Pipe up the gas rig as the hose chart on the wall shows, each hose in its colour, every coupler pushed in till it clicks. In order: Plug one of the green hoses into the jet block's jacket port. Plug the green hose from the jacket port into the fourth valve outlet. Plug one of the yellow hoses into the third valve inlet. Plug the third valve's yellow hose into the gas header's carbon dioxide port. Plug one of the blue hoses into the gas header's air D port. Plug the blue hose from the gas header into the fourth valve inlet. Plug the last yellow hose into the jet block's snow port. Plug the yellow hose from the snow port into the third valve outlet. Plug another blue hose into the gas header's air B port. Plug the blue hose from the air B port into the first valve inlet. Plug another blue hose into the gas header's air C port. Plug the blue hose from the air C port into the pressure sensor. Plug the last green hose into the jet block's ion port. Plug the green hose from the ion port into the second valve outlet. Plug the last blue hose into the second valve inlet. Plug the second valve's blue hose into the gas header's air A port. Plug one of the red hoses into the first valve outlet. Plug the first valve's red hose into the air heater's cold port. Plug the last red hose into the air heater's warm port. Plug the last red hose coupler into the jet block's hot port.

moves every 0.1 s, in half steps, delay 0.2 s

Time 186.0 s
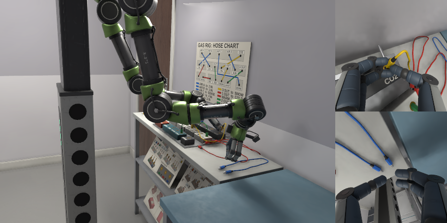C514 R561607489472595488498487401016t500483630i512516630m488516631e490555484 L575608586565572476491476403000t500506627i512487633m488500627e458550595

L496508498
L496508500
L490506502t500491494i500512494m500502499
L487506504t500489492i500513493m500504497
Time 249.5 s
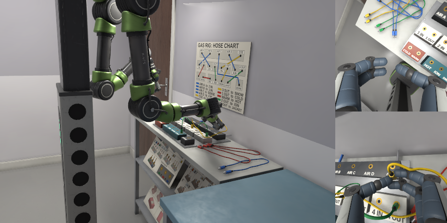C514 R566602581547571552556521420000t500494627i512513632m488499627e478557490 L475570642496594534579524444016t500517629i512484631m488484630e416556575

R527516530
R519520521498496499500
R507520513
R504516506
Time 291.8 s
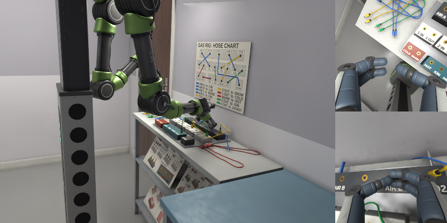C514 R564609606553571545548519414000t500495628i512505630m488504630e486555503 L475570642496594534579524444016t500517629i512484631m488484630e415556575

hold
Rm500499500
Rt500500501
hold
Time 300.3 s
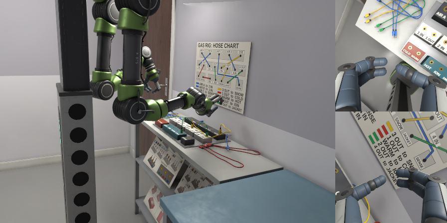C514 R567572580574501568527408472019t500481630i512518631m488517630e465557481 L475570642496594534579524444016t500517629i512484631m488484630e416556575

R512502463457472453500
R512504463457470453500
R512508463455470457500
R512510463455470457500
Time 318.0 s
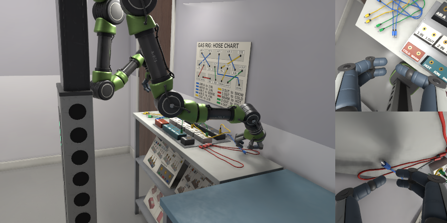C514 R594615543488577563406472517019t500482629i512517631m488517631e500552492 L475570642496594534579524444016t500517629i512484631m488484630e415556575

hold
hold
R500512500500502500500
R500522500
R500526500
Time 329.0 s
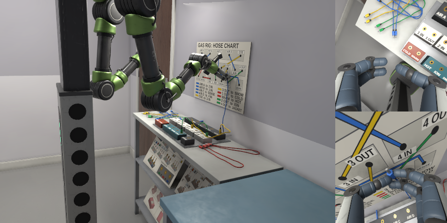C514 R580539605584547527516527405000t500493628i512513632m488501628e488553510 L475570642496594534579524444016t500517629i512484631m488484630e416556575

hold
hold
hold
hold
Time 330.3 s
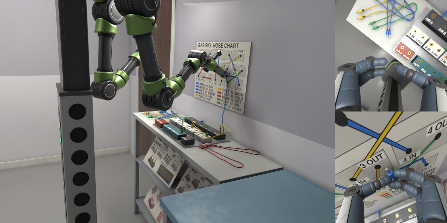C514 R579534607584547527516527405000t500493629i512513632m488501628e490552512 L480566640507597524584507446016t500517629i512484631m488484630e418557578

R489464517 L624528446513546475500
R489464517 L624532446515546474500
R489464517 L623532448515544474500
R488464519 L624534446514542473500
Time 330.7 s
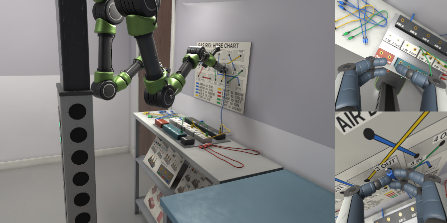C514 R577528611584547527516527405000t500493629i512513632m488501628e491550517 L502569632528594521569496428016t500517629i512484631m488484630e418557580

R489468517 L624532446514542473500
R492474512 L626532447514542473500
L625532449514540473500
L626534447513538475500
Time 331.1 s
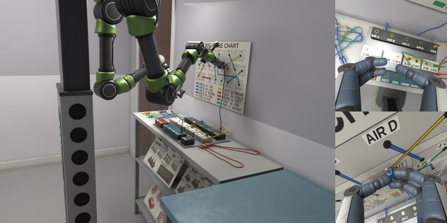C514 R575523614584547527516527405000t500493629i512513632m488501628e492548520 L520574624544588520552494415016t500517629i512484631m488484630e420557583

L624534446513538475500
L624534446513536475500
L623534448514536473500
L619546451513532475500
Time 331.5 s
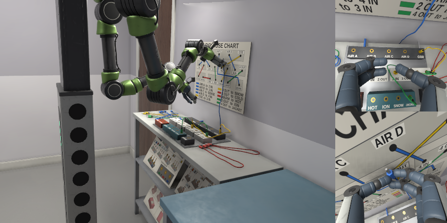C514 R575522615584547527516527405000t500493629i512513632m488501628e493548521 L541579616559579515531495405016t500517629i512484631m488484630e428557588

L608560456512528477500
L583588468508520484500
L556608482
L537606490
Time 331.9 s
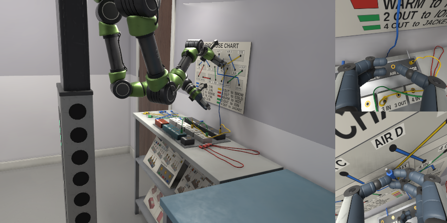C514 R575522615584547527516527405000t500493629i512513632m488501628e493548521 L564587608572569508512499401016t500517629i512484631m488484630e441556592

L523586494
L513554497
L505526498
L501508498
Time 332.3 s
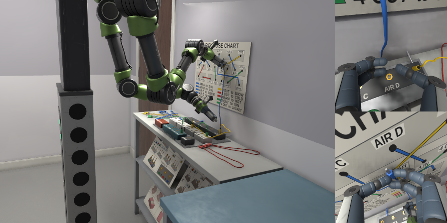C514 R575522615584547527516527405000t500493629i512513632m488501628e493548521 L570602606574567506508500400016t500517629i512484631m488484630e446555593

hold
hold
hold
hold
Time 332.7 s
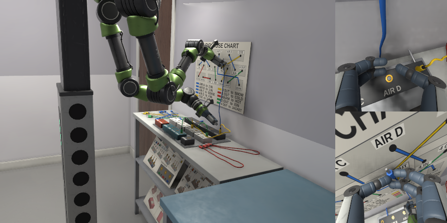C514 R575522615584547527516527405000t500493629i512513632m488501628e493548521 L571606606574567506508500400016t500517629i512484631m488484630e447554593

hold
Rt500503499i500487491m500500499
Rm500501500
Ri500488492
Rt500503499
Ri500489493
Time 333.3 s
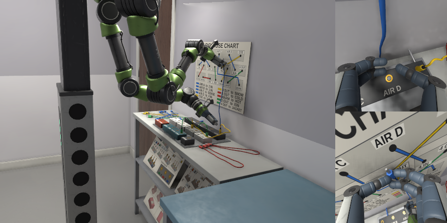C514 R575522615584547527516527405000t500492629i512513632m488502628e493548521 L571606606574567506508500400016t500517629i512484631m488484630e447554593

Rm500500501
hold
L503500499
Rt500503499 L509502500
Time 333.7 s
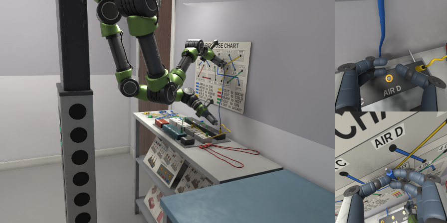C514 R575522615584547527516527405000t500492629i512513632m488503629e493548521 L571606606574567506508500400016t500517629i512484631m488484630e447554593

L516502499
L521504499
L522506500
L524506501
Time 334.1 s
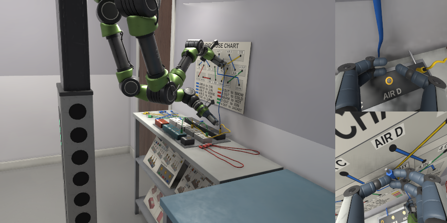C514 R575522615584547527516527405000t500492630i512513632m488503629e493548521 L573606606574567506508500400016t500517629i512484631m488484630e448554594

L521506499
L518502500
L512500499
hold
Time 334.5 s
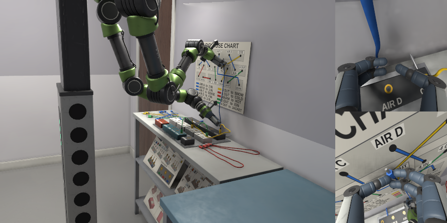C514 R575522615584547527516527405000t500492630i512513632m488503629e493548521 L577608607574567506508500400016t500517629i512484631m488484630e452553595

hold
hold
hold
hold
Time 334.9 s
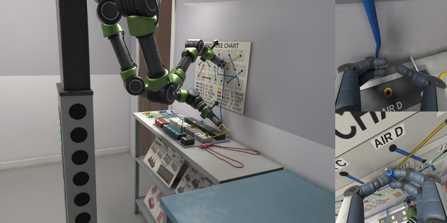C514 R575522615584547527516527405000t500492630i512513632m488503629e493548521 L578608607574567506508500400016t500517629i512484631m488484630e454552595

R498494499
R498490499
hold
hold
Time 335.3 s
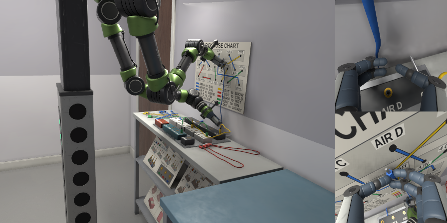C514 R575521615584547527516527405000t500492630i512513632m488503629e493547521 L578608607574567506508500400016t500517629i512484631m488484630e454552595

R497496496
hold
hold
hold
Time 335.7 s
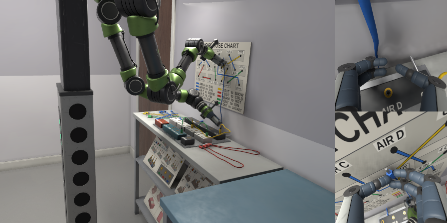C514 R575521615584547527516527405000t500492630i512513632m488503629e493547522 L578608607574567506508500400016t500517629i512484631m488484630e454552595

hold
R498494499
R498490499
hold
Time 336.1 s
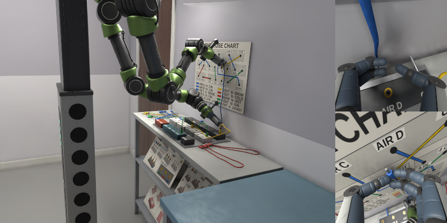C514 R575521615584547527516527405000t500492630i512513632m488503629e493547522 L578608607574567506508500400016t500517629i512484631m488484630e454552595

hold
hold
hold
hold
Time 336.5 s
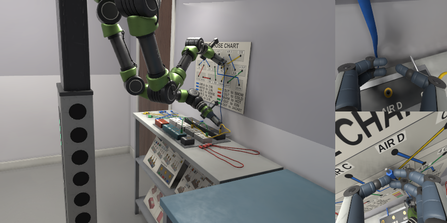C514 R575520615584547527516527405000t500492630i512513632m488503629e493547522 L578608607574567506508500400016t500517629i512484631m488484630e454552595

R497494496
R497490496
hold
hold
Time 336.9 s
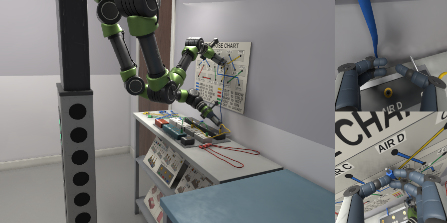C514 R575520615584547527516527405000t500492630i512513632m488503629e493547522 L578608607574567506508500400016t500517629i512484631m488484630e454552595

hold
hold
hold
R498492499
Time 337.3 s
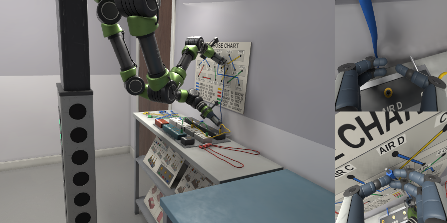C514 R575519615584547527516527405000t500492630i512513632m488503629e493547522 L578608607574567506508500400016t500517629i512484631m488484630e454552595

R498490499
R498490499
hold
hold
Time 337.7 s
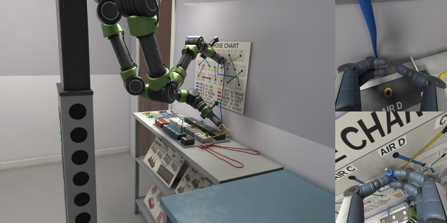C514 R575518615584547527516527405000t500492630i512513632m488503629e494547523 L578608607574567506508500400016t500517629i512484631m488484630e454552595

hold
hold
R497492496
R497490496
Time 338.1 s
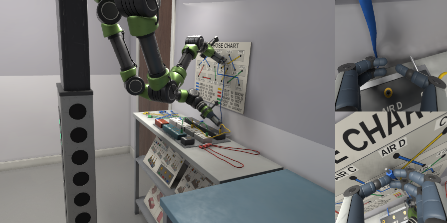C514 R575518615584547527516527405000t500492630i512513632m488503629e494546523 L578608607574567506508500400016t500517629i512484631m488484630e454552595

R499490497t500503498i500490494
R499494497
hold
hold
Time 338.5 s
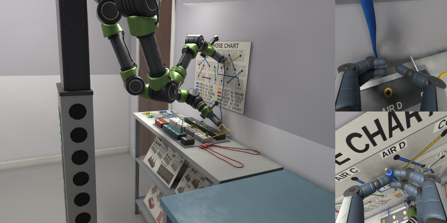C514 R575516615584547527516527405000t500492629i512513632m488503629e494546523 L578608607574567506508500400016t500517629i512484631m488484630e454552595

hold
R496494498
R496490498
R498490499
hold
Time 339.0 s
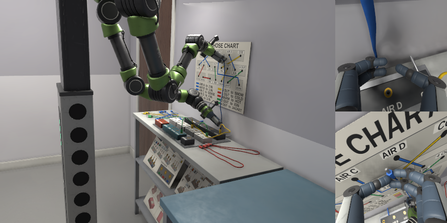C514 R575516615584547527516527405000t500492629i512513632m488502629e494546524 L578608607574567506508500400016t500517629i512484631m488484630e454552595

R499496497
hold
hold
R497494496
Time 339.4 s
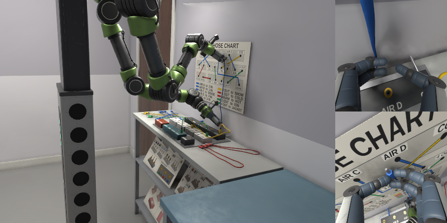C514 R575515615584547527516527405000t500492629i512513632m488502629e494546524 L578608607574567506508500400016t500517629i512484631m488484630e454552595

R496490498
R498490499
hold
hold
hold
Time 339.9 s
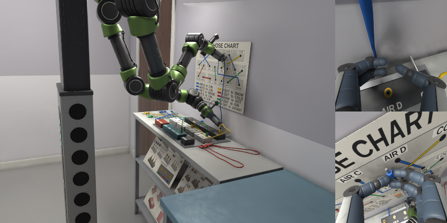C514 R575514615584547527516527405000t500492629i512513632m488502629e495546525 L578608607574567506508500400016t500517629i512484631m488484630e454552595

R497494496
R497490496
hold
hold
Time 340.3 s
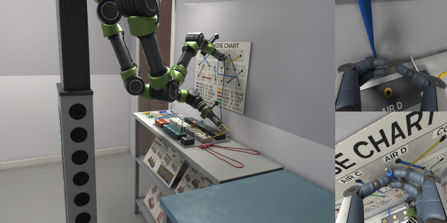C514 R575514615584547527516527405000t500492629i512513632m488502629e495545525 L578608607574567506508500400016t500517629i512484631m488484630e454552595

hold
hold
R499492497
R499488497
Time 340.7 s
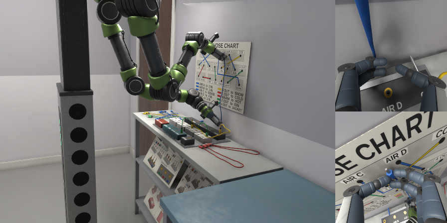C514 R575513615584547527516527405000t500492629i512513632m488502629e495545525 L578608607574567506508500400016t500517629i512484631m488484630e454552595

hold
hold
hold
hold
